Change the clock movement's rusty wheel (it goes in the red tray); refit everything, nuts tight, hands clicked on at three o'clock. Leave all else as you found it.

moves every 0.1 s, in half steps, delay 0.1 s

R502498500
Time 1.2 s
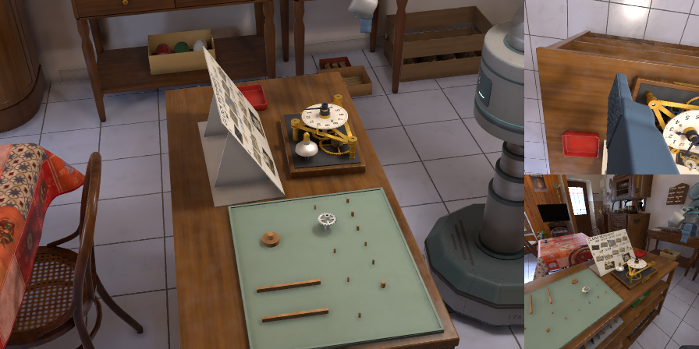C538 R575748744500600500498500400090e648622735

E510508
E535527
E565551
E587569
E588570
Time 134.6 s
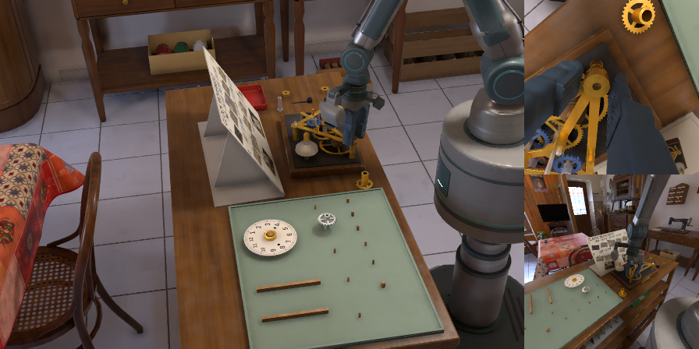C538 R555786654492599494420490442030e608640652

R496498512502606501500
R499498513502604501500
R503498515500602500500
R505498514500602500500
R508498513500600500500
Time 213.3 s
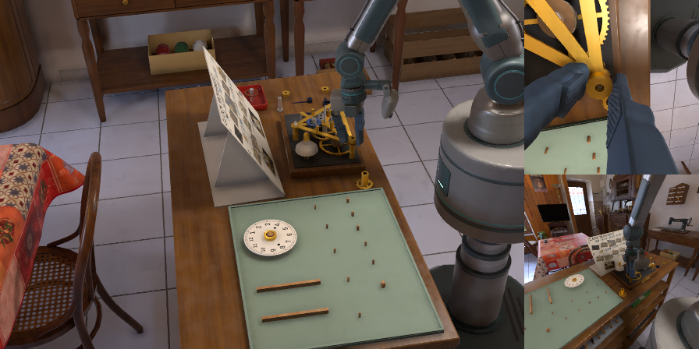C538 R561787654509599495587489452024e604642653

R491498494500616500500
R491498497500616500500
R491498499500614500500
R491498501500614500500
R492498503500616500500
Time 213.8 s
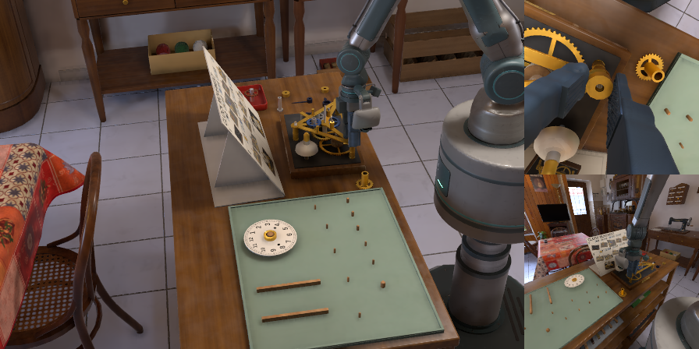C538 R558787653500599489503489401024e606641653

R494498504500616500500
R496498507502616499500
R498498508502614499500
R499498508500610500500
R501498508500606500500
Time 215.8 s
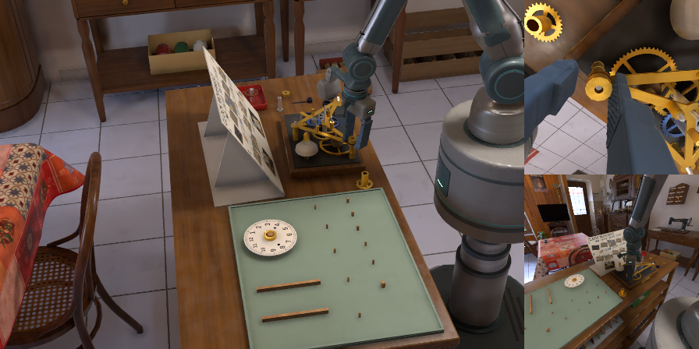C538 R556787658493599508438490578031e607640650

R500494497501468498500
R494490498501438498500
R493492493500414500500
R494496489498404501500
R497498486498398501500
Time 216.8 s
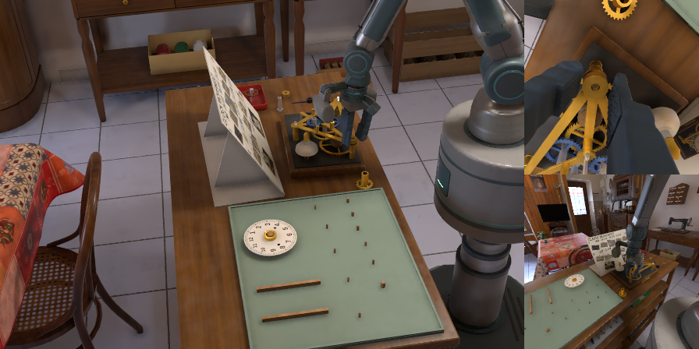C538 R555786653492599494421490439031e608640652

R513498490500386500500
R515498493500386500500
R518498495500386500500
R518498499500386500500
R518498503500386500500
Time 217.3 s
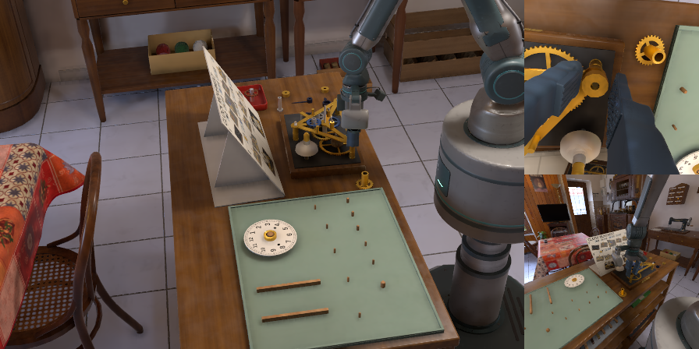C538 R558786652500600490503490401031e607640653

R517498506498388500500
R516498510500388500500
R514498511500388500500
R510498512501386499500
R509498516502386499500
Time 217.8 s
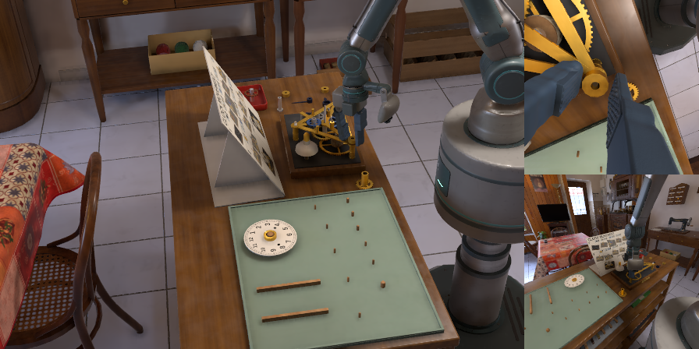C538 R562786654509599496592490462031e606641652

R504498516500388500500
R501498516500388500500
R498498516500388500500
R494498515500388500500
R491500509500398500500
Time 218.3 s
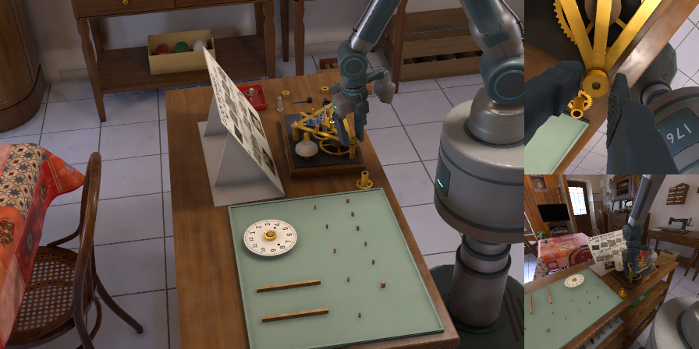C538 R561786658509599506579490560031e606641651

R490504503502414501469
R493504501501442501500
R497500499500474500500
hold
hold
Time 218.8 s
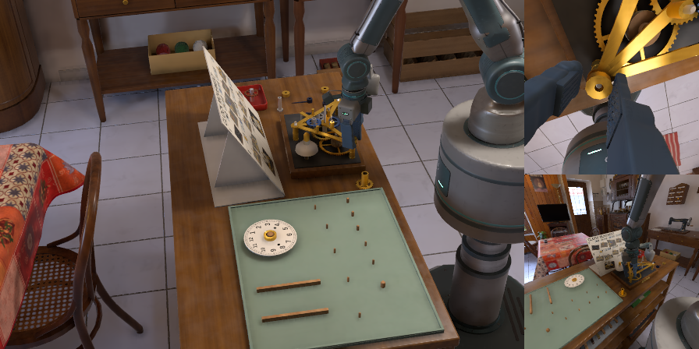C538 R560787659505599509546489588031e605641650

hold
hold
hold
hold
R502498499501520502500
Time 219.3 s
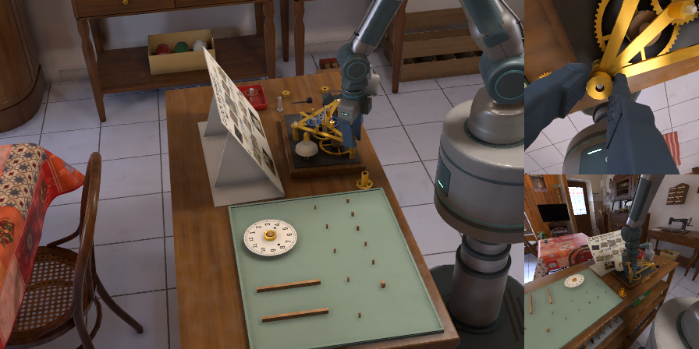C538 R560787659505599509546489588024e605641650

R504498495501548502500
R505498492500578500500
R504498489498600501500
R504498487500612500500
R503498488500614500500
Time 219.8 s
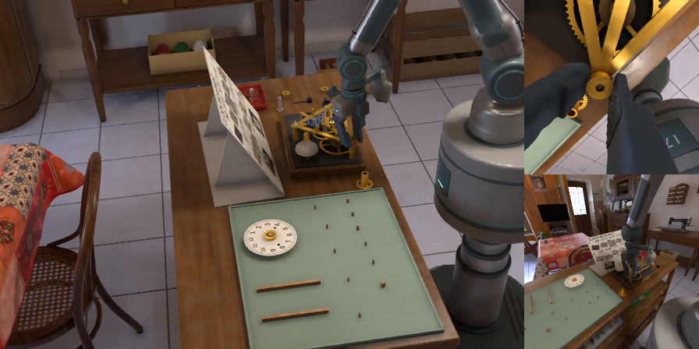C538 R561787657510599504593489536024e604642651

R501498487500614500500
R498498488500616500500
R496498490500616500500
R496498491500614500500
R494498492500614500500
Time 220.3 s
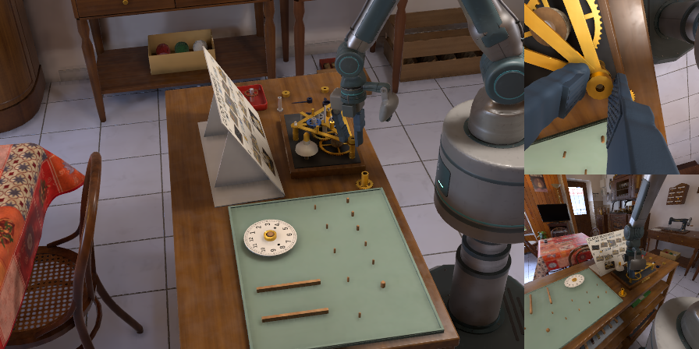C538 R560787654508599493578490439024e604642653

R492498493500616500500
R493498496500616500500
R492498498500614500500
R491498502500614500500
R492498503500616500500
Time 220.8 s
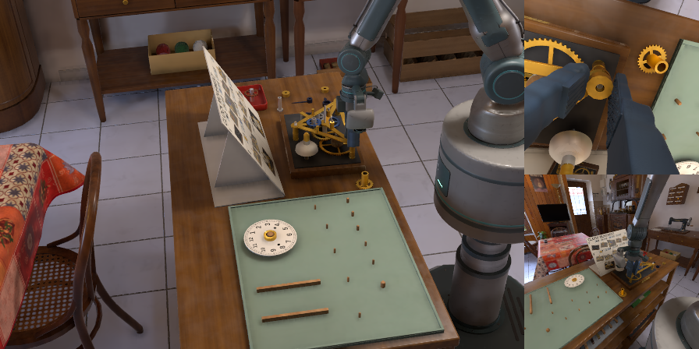C538 R557787653498599490487489401024e606641653

R495498505500616500500
R496498506500614500500
R498498508502612499500
R500498508500608500500
R502498508500604500500
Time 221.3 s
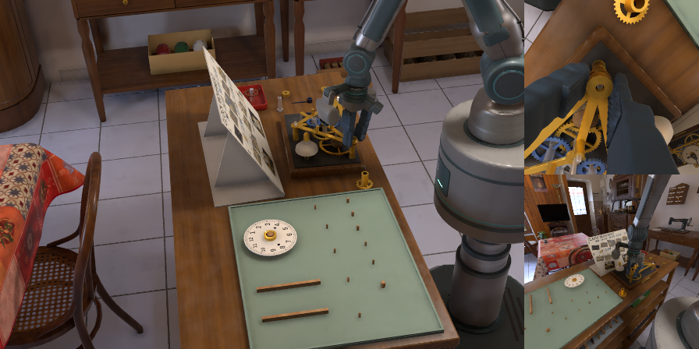C538 R555787655490599496409490460024e607640652

R503498508500602500500
R505498507500602500500
R508498506500602500500
R509498505500602500500
R510498503500594500500
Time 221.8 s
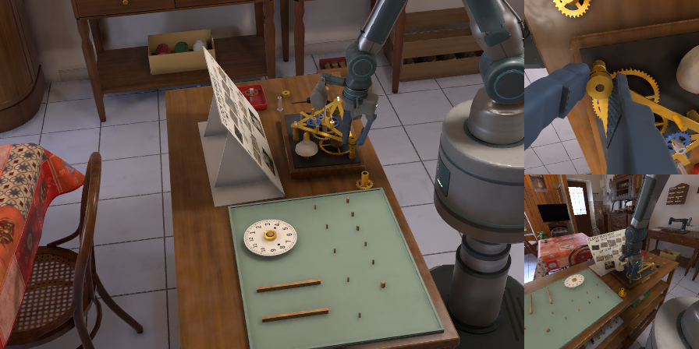C538 R555787658491599505413490549024e607640651

R508498502500580500500
R507498499500550500500
R503498497500520500500
hold
hold
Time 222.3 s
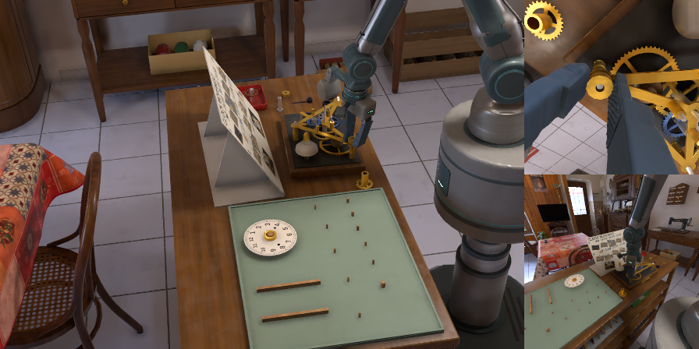C538 R556787659494599508438490578024e607640650

R502498494500502500510
R502498494500502500507
R504498495500500500500
hold
R502498497500486500500
R497494498500458500500
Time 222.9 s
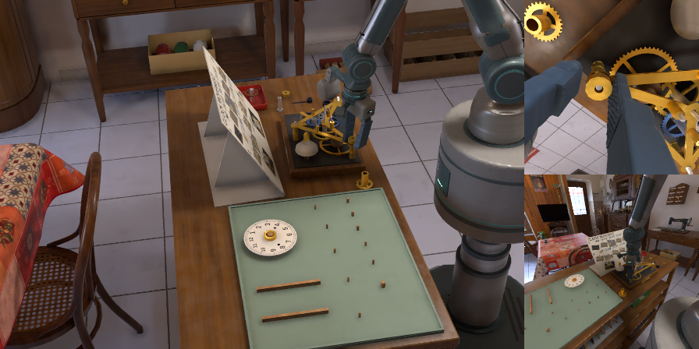C538 R556787659493599508437489577031e607640650

R491492495500430500500
R492492491500412500500
R496496488500402500500
R499498485498398501500
R502498485498396501500
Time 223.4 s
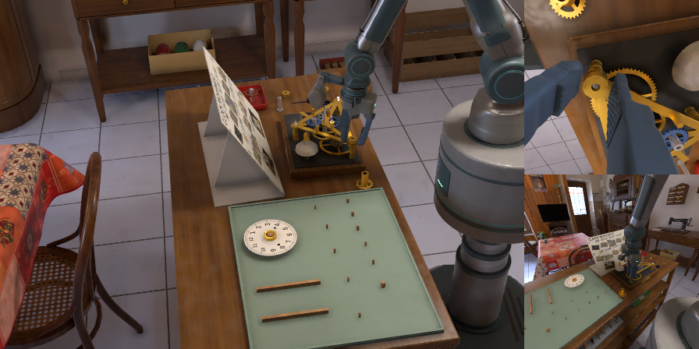C538 R554786656490599502402490516031e608640651

R505498486500394500500
R508498485500392500500
R511498487500390500500
R511498488498388499500
R514498491498386499500
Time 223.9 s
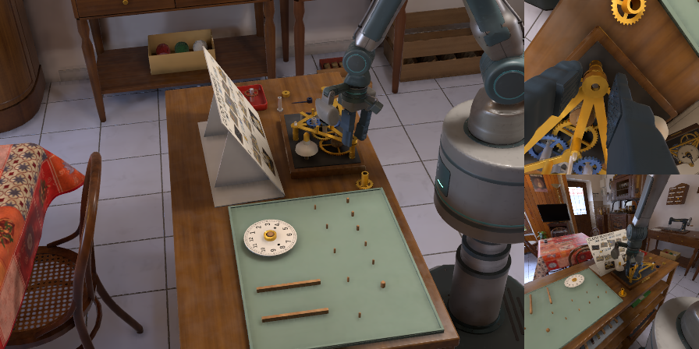C538 R555786653492599494425490435031e608640652

R517498492500386500500
R518498496500386500500
R518498500500386500500
R518498504500386500500
R519498508500386500500
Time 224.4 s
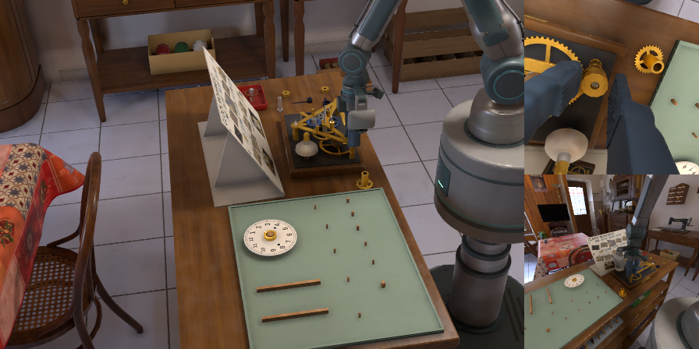C538 R559786652502600490519490402031e606641653

R515498511500388500500
R514498512500388500500
R509498513500388500500
R507498515502386499500
R502498516502386499500
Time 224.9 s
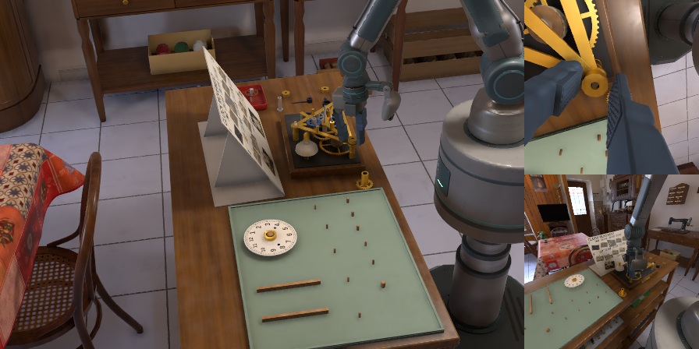C538 R562786654509600496594490467031e606641652

R500498516500388500500
R497498516500388500500
R494498513500390500500
R492502507500402500500
R490504502502420501469
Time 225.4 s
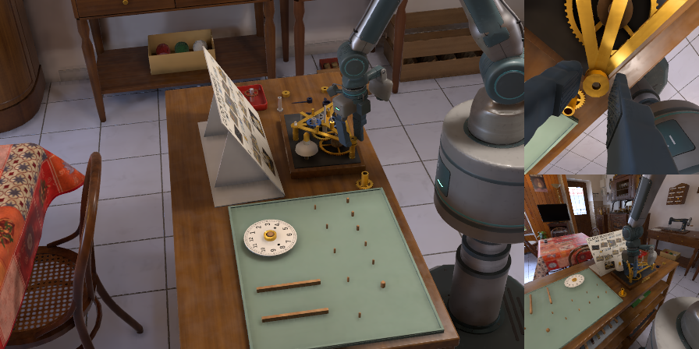C538 R561786659507599507569490571031e605641651

R493504501501452502500
hold
hold
R502498499500504500500
R503498496500530500500
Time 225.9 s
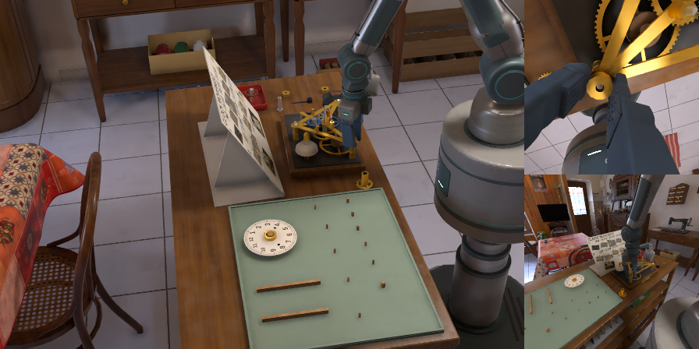C538 R560787659505599509546490588023e605641650

R505498493500560500500
R506498491500590500500
R508498488500608500500
R506498487500618500500
R503498486500620500500
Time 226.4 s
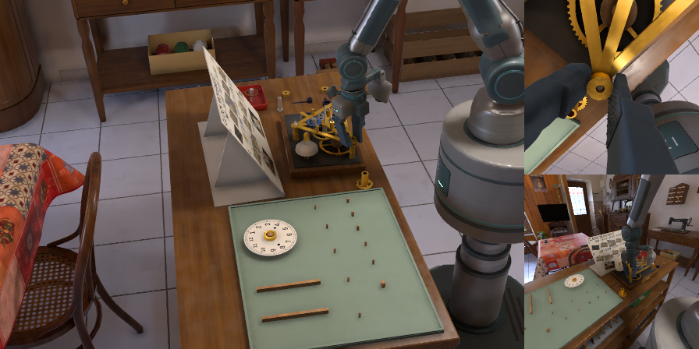C538 R561787657509599505587490548023e604642651

R500498485500620500500
R499498486500618500500
R496498488500618500500
R494498490500618500500
R492498491500618500500
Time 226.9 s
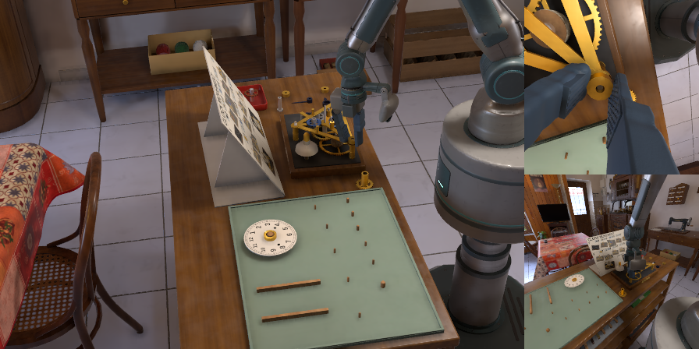C538 R560787654508600494577490436023e604642653

R490498493500618500500
R490498496500618500500
R490498499500618500500
R490498501500616502500
R490498503500616502500
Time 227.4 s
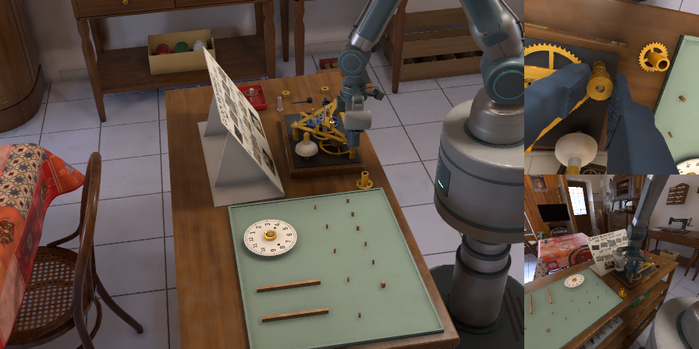C538 R558787653499600490490490401023e606641653

R494498506500616500500
R495498508498614501500
R497498508499608501500
R499498509500604500500
R502498510500602500500
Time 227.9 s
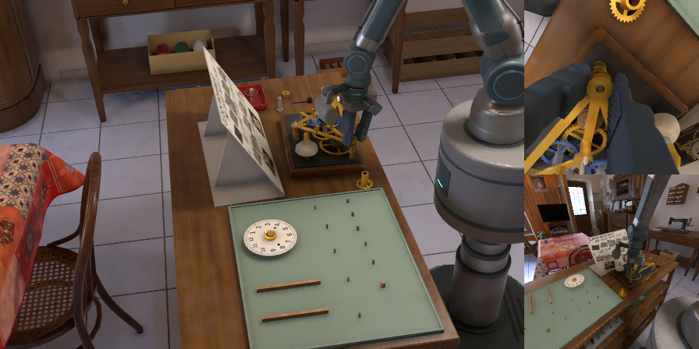C538 R555787655491600496409490459023e607640652

R504498509500602502500
R506498508500600502500
R507498507500594500500
R508498506502578499500
R509498505503544501500
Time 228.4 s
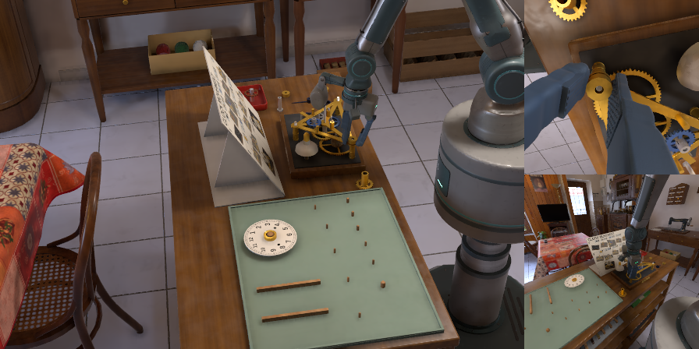C538 R555787657491600504411490544024e607640651

R508500502501516502500
hold
hold
R508500501500514497500
R508500501499528498500
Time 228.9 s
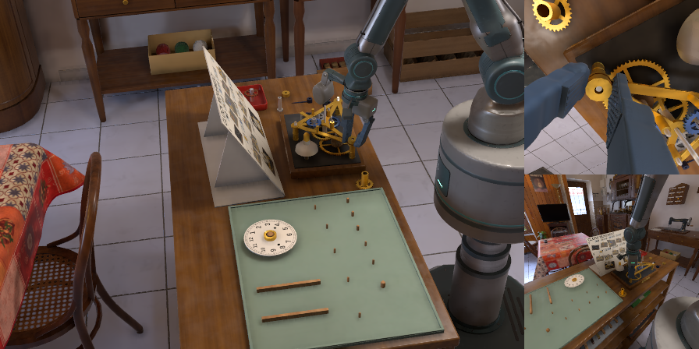C538 R555787658491599506422489561024e607640650

R508500501500534500500
R510500502500532500500
R508500500501520499500
hold
hold
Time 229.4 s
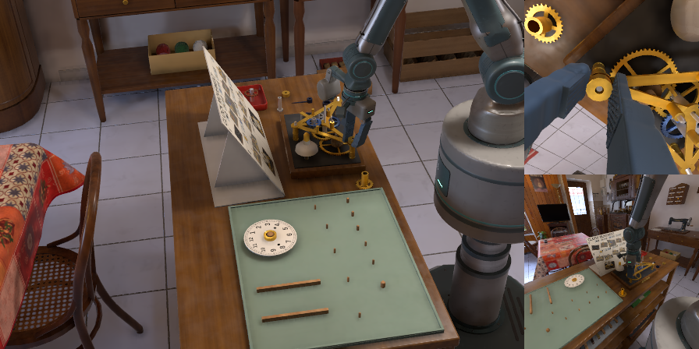C538 R556787658493599508438490578023e607640650

hold
R503500500
R503500500500498500510
R501500498500498500508
hold
hold
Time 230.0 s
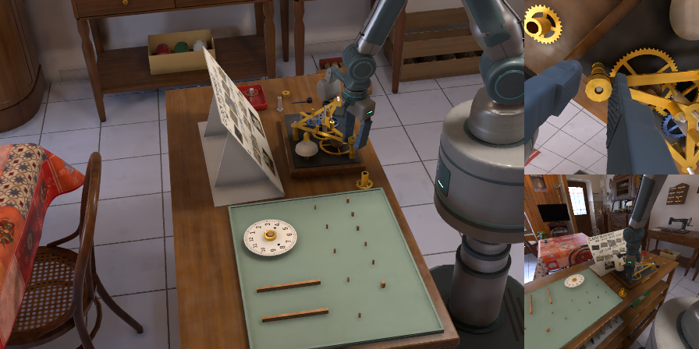C538 R555787658493599508439490578031e607640650

R503494500
R502480501
R500460503
R499438504500498500500
R497424513500494500500
R492442545500480500500
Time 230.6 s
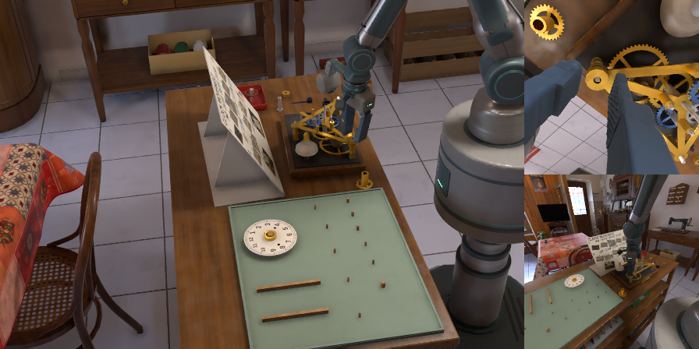C538 R555778659493599508438490578031e617636650

R490472579500464500500
R484496601501454499500
R485506606501452499500
R484512605500450500500
R483512605501450502500
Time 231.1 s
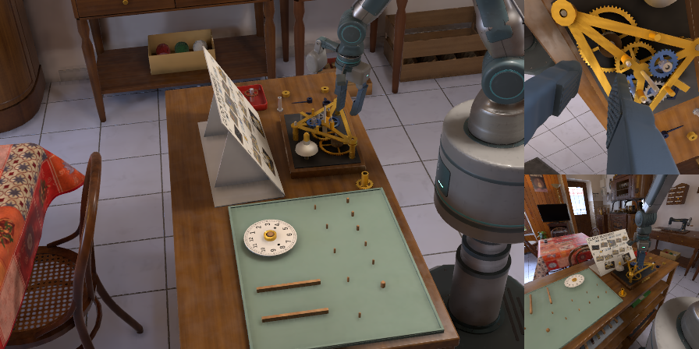C538 R552773679492600505417490555031e616636658

R479512604503450501500
R471512601503450501500
R464514599502450499500
R460514597502450500500
R455512592502450502500
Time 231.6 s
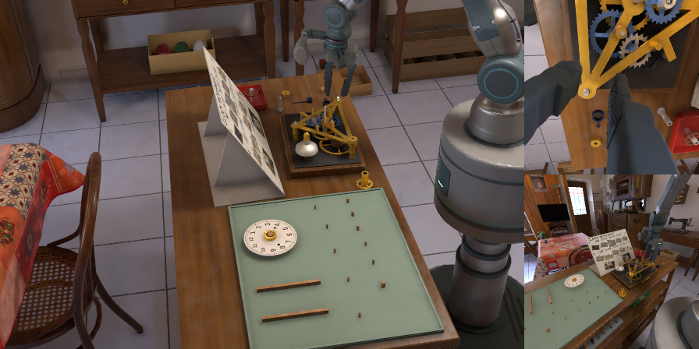C538 R544777706490600501401490512031e608644673

R449510588500450502500
R443510585502450502500
R436512583502450500500
R434512580502452500500
R432512578501452503500
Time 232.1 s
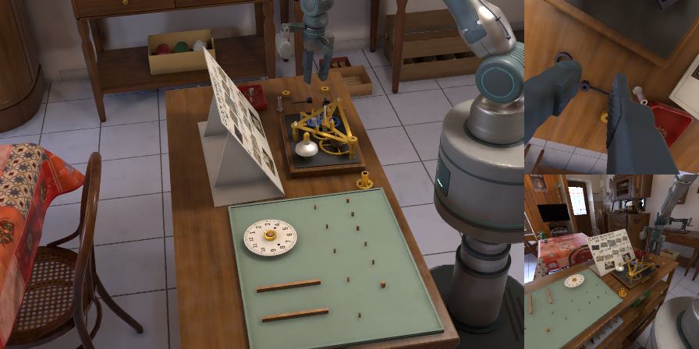C538 R528781732491600496408490462031e594661692

R432510576501452503500
R435514573502454501500
R451532556502466501500
R470550532502478501500
R488552513
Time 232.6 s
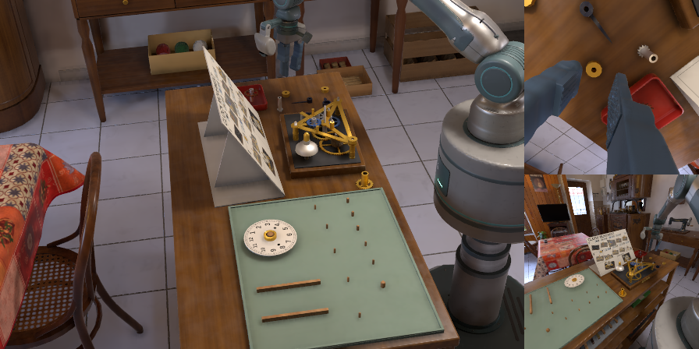C538 R512786750494600492427490432031e584679702

R497540503
R501520499
hold
hold
hold
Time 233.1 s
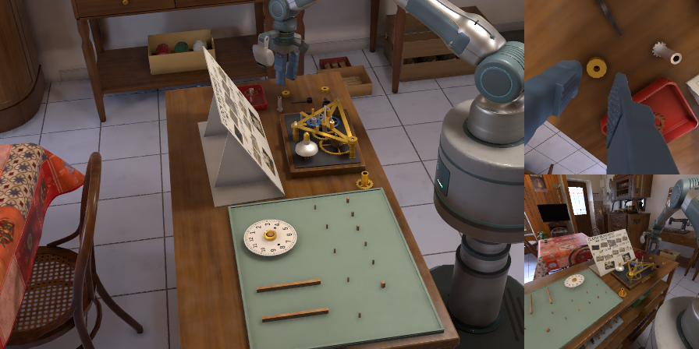C538 R511795752493600493430490429031e582686704

hold
hold
R503496497
hold
R503496497
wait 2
R501512496
R500530497
R501544499
